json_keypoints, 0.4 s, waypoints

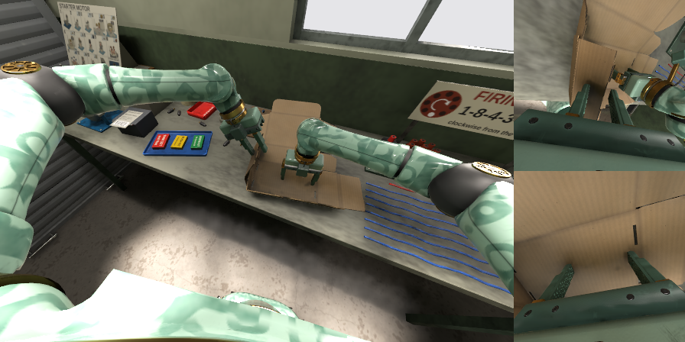R 535 -49 15, 4 0 -100, -1 -100 0, 96. L 526 96 139, 0 -47 -88, 0 -88 47, 34. Base. Camera 152 16 511, 61 13 -78, 22 -98 0
{"right": {"points": [529.8, -49.0, 135.0, 535.9, 8.6, 15.0, 534.2, -107.0, 15.1]}, "left": {"points": [526.6, 152.1, 245.0, 526.3, 71.9, 151.7, 526.2, 120.1, 126.2]}, "base": [0.0, 0.0, 0.000]}

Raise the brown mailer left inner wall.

{"right": {"points": [528.8, -48.4, 123.8, 533.9, 8.6, 3.4, 532.7, -107.4, 4.4]}, "left": {"points": [527.4, 146.4, 254.8, 527.6, 74.5, 155.0, 527.6, 124.5, 133.8]}}
